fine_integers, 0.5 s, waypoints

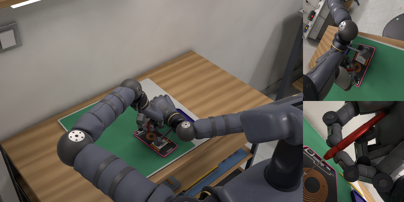R 681 36 835, 77 -5 -64, 62 31 73, 0, tips 35 65 102, 21 42 64, 5 40 64, -10 38 59, -22 38 55. L 557 108 844, 13 19 -97, 13 97 21, 0, tips 18 -36 107, 19 -57 108, 6 -46 63, -10 -43 56, -22 -42 51. Base. Camera -283 470 1796, 69 -31 -66, -39 -92 2
68079,3648,83531,13960,18724,6046,0,3476,6511,10194,2069,4174,6392,536,4004,6422,-986,3797,5900,-2212,3779,5484,55719,10780,84410,2144,30064,3040,9,1758,-3612,10653,1885,-5690,10784,589,-4551,6314,-979,-4316,5599,-2194,-4161,5068,0,0,0

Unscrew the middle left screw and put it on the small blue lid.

68113,3655,83500,13962,18728,6043,0,3431,6546,10167,2059,4167,6455,538,3973,6426,-988,3801,5892,-2180,3737,5499,55757,10976,84078,-1984,30328,3244,0,1786,-4432,10213,1969,-5176,10568,601,-4526,6312,-998,-4250,5574,-2159,-4165,5062,0,-3,0
